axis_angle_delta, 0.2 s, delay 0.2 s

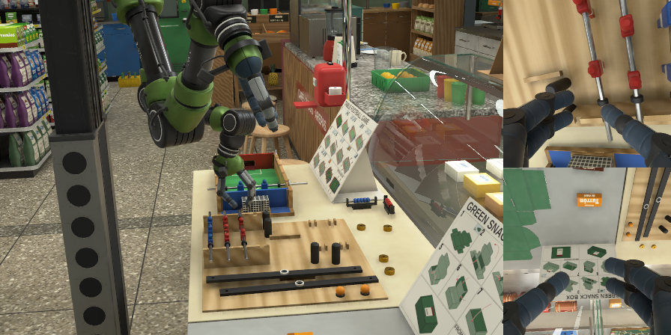R 345 -665 1306, 35 2 -94, -6 100 0, 36, tips 0 -27 145, 12 26 147, -12 26 147. L 322 -44 916, 27 -12 -96, -90 31 -29, 27, tips 0 23 145, 12 -21 147, -12 -21 147. Base. Camera 234 -1723 1559, 7 95 -31, 100 -8 -4

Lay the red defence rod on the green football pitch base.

right position: 0.0 0.0 0.0; gripper: 3.5; thumb: 0.0 0.0 0.0; index: 0.0 0.0 0.1; middle: 0.0 0.0 0.1
left position: -0.5 -10.4 -0.6; rotation: 0.16 0.63 0.76 22.2; gripper: 2.8; thumb: 0.0 0.0 0.0; index: 0.0 -0.1 0.0; middle: 0.0 -0.1 0.0
base: 0.0 0.0 0.0
